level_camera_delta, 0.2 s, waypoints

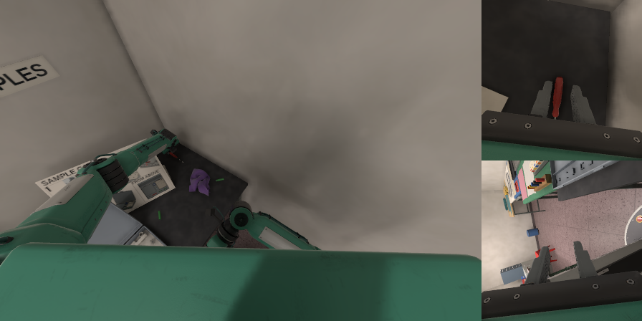R -122 606 39, -60 50 -63, 24 86 46, 36. L -436 772 661, -32 88 35, 63 -8 77, 29. Base. Camera 820, 0 80 60, 100 0 0

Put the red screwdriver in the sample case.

R500500500 L499521500500499500500 B500500500
